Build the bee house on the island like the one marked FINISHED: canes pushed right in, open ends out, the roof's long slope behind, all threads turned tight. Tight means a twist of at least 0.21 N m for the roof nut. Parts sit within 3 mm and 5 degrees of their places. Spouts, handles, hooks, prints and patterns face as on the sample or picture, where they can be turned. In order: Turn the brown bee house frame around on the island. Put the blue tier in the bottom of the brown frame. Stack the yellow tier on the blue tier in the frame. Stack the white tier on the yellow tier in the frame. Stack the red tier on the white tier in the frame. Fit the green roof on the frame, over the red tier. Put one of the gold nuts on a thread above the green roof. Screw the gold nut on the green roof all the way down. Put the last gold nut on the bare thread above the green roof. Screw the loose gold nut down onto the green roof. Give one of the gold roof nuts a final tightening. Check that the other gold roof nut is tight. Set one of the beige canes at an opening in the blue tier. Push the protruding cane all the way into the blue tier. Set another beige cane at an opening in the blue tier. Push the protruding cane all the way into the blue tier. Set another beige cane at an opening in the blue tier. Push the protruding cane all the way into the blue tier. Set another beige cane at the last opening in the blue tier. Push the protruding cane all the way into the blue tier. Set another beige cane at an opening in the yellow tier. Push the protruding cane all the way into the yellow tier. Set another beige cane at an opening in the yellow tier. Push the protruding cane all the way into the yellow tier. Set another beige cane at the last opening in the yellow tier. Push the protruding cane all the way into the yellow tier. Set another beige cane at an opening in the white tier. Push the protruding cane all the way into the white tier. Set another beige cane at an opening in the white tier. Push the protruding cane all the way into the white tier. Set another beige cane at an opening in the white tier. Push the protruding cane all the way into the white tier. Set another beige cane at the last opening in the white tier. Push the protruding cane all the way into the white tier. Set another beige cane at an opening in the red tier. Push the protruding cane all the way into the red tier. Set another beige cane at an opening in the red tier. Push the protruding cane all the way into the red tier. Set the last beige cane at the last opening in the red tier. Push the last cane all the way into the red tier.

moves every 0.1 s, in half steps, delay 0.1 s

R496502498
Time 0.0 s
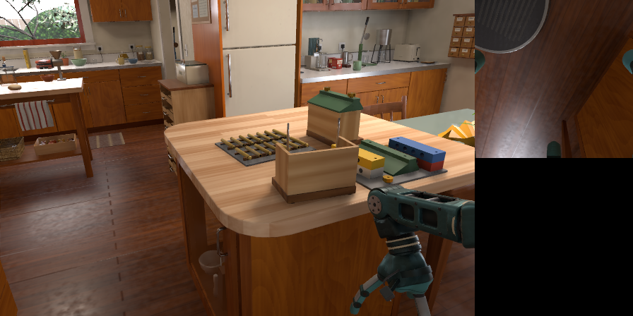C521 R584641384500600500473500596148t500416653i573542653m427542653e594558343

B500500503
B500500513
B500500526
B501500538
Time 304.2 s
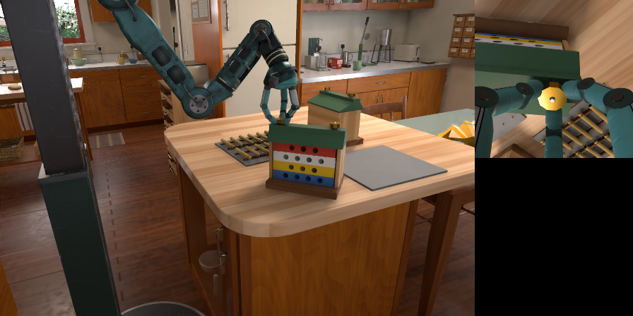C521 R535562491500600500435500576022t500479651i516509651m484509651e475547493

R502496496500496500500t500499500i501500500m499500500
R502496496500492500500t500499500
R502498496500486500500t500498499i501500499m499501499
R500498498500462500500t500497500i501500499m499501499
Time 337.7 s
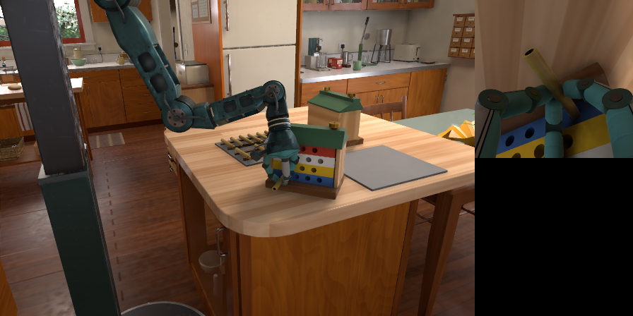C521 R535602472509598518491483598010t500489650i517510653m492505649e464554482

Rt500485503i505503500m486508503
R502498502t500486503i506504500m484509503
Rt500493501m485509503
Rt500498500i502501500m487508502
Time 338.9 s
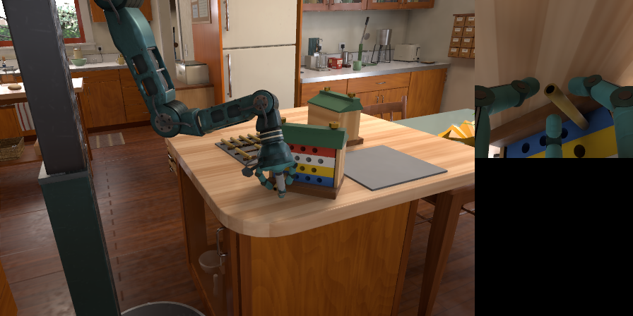C521 R529605459518591538489464593041t500474652i523513652m471517654e455556475

R463512446522502488500
R470508476512500492500
R476504502504500498500
R484500510
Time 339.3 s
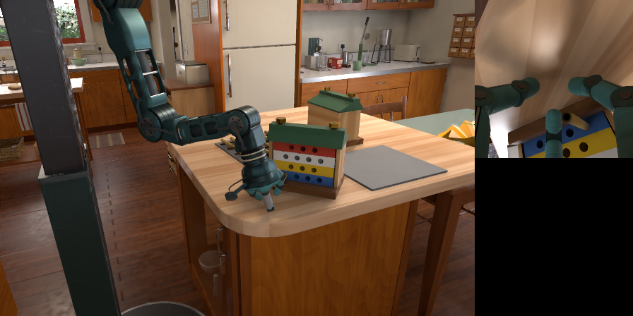C521 R522606453524585548487454588036t500474652i523513652m477513653e449557474

R492498506
hold
hold
hold
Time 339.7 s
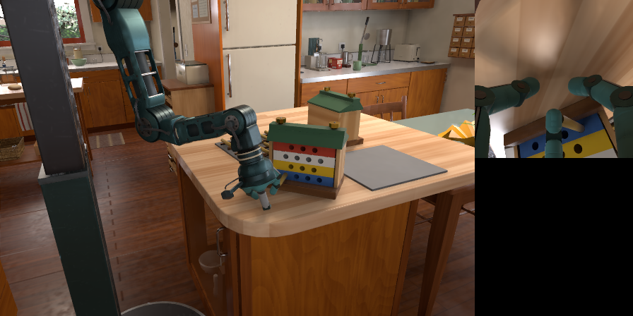C521 R521606453523585547488454588036t500474652i523513652m477513653e448558474

R506498508
R510496516
R514494524
R516492530
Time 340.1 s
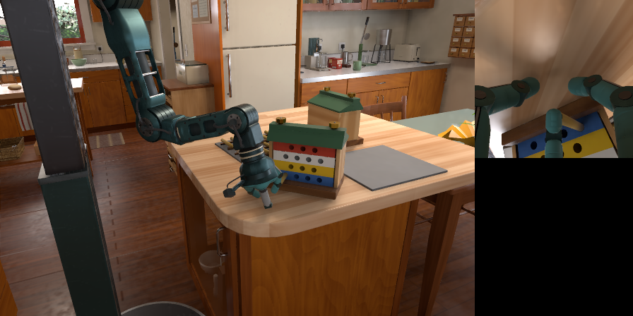C521 R522605456523585547488455588034t500474652i523513652m481511651e449558475

R524494544
R529498556m495503502
R531502564m493504503
R531502564m491505504
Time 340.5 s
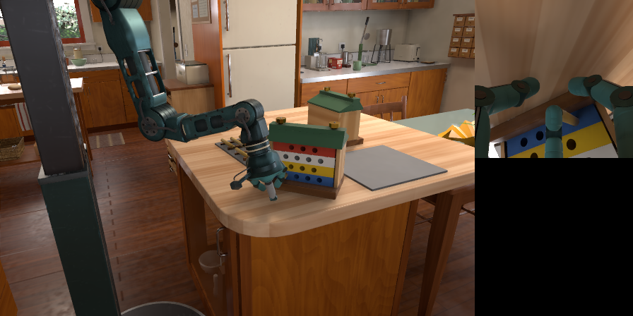C521 R527605466523585547488454588031t500474652i523513652m484509650e451557477

R523500550m490506504
R516500532m489507504
R508500516m489507503
R504500504m489506503
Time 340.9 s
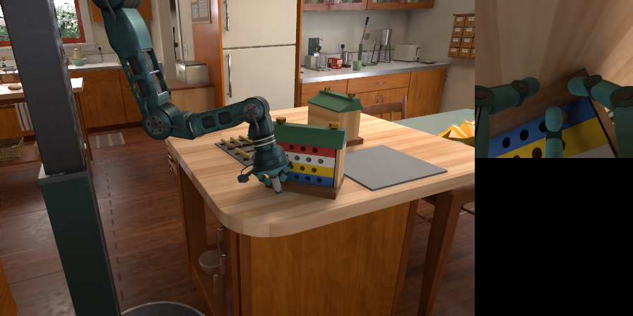C521 R530605473523585547488454588034t500474652i523513652m480511652e452557478

R498498486m489506503
R494498470
R496498466m495503501
R498498472m504498499
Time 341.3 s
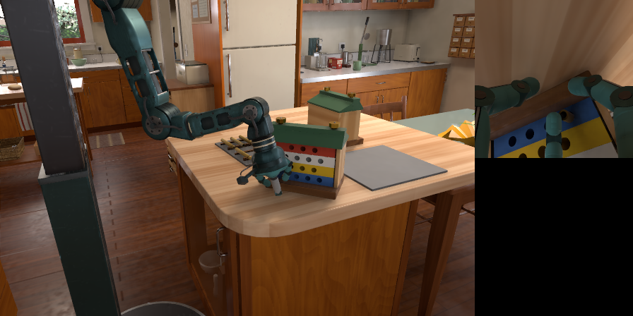C521 R530604468523585547488454588041t500474652i523513652m470517655e452557477

R498498484m507496498
hold
hold
hold
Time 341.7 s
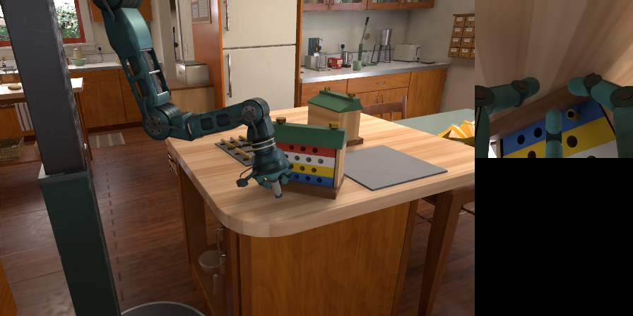C521 R530604466523585547488454588037t500474652i523513652m477514653e453557476

hold
hold
R492500488500502500500t500496500i503502500m497502500
R482498480502506500500
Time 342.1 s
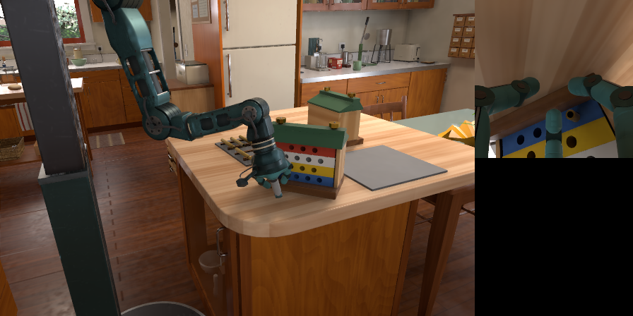C521 R529604465524585547488454588037t500473653i523513652m477513653e452557476

R474496490504516502500
R468492510506528506500
R462488540510544508500
R455488568514556510500
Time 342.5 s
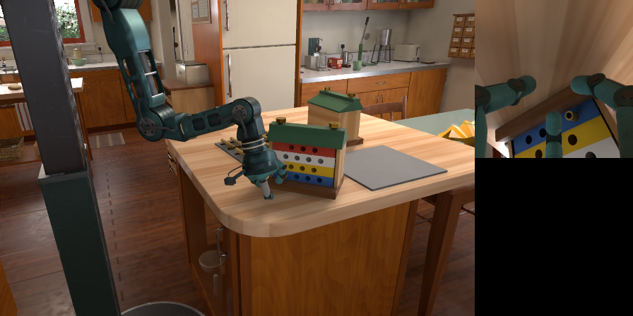C521 R522602467531584546508450586044t500470653i526515653m474515653e446558478

R453490584520562512500
R455492588524564510500
R461494592526564510500
R469498596530564510500
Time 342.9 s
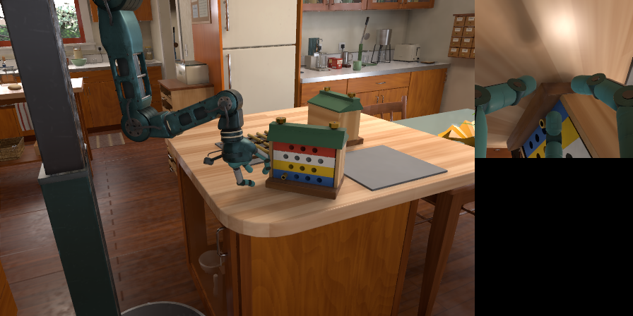C521 R513600485545580540549440563044t500470653i526515653m474515653e433560483

R477500602532562512500
R481502606532560514500
R487502606532560518500
R491502606532560524500
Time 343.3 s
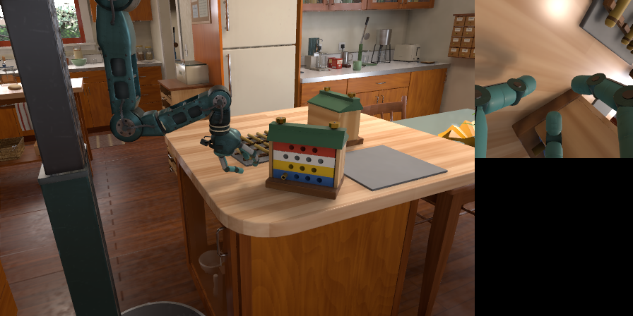C521 R509601507555577533576438520044t500470653i526515653m474515653e427560483

R495500604530558530500
R497498600528556532500
R497494596524556536500
R497488592518554540500
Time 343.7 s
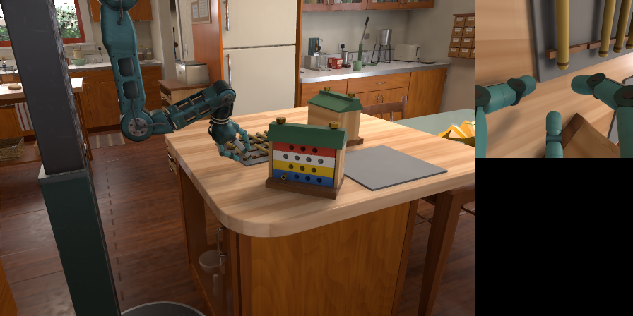C521 R507600528549584525587458473044t500470653i526515653m474515653e435560485

R499480580508548542500
R501476564500540542500
R502490544496528534500
R502508526496516524500
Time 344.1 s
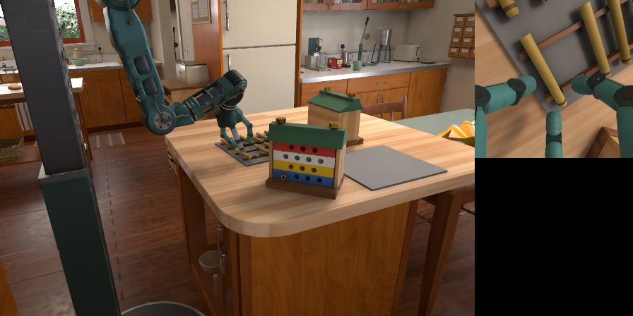C521 R506597542529595513583482447044t500470653i526515653m474515653e449557493

R500516510498506512500
R500514502500502504500
R500510500
R500504500
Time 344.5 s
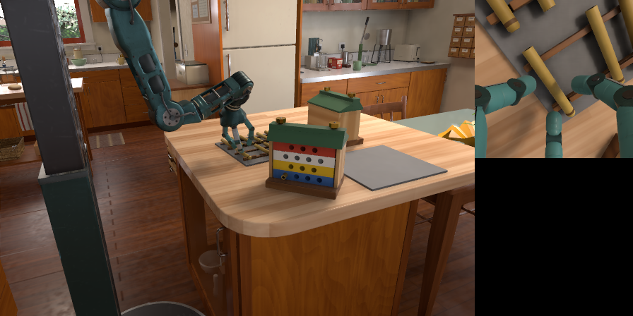C521 R506600543523597511582487444044t500470653i526515653m474515653e451557495

hold
hold
R500516500t500503500i497499500m503498500
R498532500502498500500t500505500i496497500m505497500
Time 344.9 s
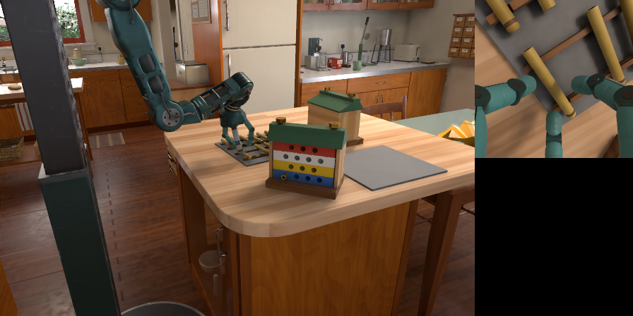C521 R506602543523597511582487444043t500470653i525515653m474515653e451557494

R496532500t500505500
R498520500i498499500m502499500
R500510500t500507497i491495496m509495496
Rt500502500i498499500m502499500
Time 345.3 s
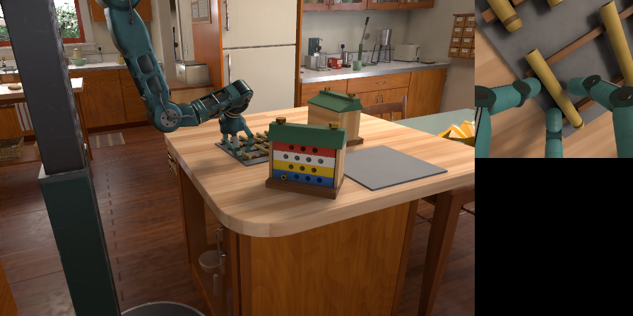C521 R506607543523596512583487445032t500476652i521512652m479512652e450557494

Rt500505498i493496497m507496497
Rt500510496i488493494m513493494
Rt500500501i500500501m500500501
Rt500503502i505503502m495503502
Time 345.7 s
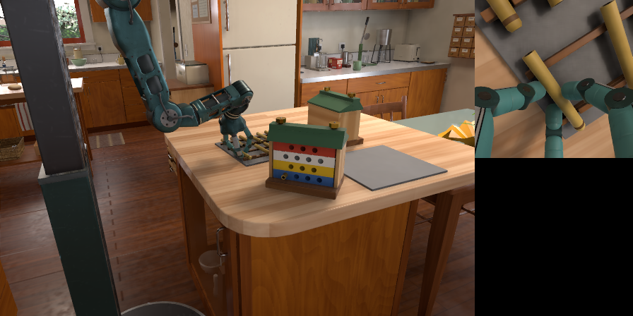C521 R506607543523596512583487445016t500483650i516509650m488507649e450557494

R498500500t500498503i503502502m495503503
Rt500503499i494497498m505497498
Rt500507496i486492494m514492494
Rt500502500i500500501m500500501
